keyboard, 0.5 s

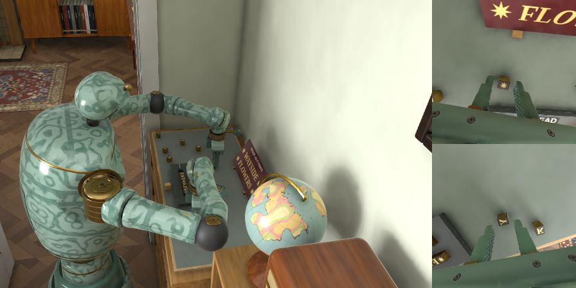R -5 1038 1027, 0 100 0, 2 0 -100, 35. L 56 1051 1365, 0 100 -1, 7 -1 -100, 35. Base. Camera 1941, 3 58 82, 100 -5 0

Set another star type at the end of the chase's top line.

L> f8 s1 x27
